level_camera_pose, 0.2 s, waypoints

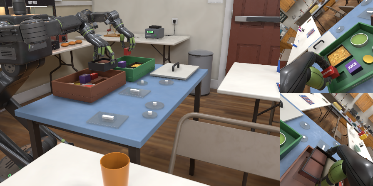R -183 278 1243, 4 100 -4, 90 -6 -43, 88, tips 15 -3 125, 24 100 126, 6 99 125, -10 43 56, -22 42 51. L -81 285 1621, 1 100 0, -90 1 43, 20, tips 14 -29 124, 24 -65 125, 7 -65 125, -10 -43 56, -22 -42 51. Base. Camera 417, 0 34 94, 100 1 0
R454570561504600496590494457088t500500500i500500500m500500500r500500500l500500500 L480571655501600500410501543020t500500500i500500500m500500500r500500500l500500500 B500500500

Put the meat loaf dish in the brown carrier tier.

R454569560504600496590494457073t500534501i499483503m500480499r501499501l501499501 L480571655501600500410501543006t503468487i497516494m499516493l501500500 B500498500
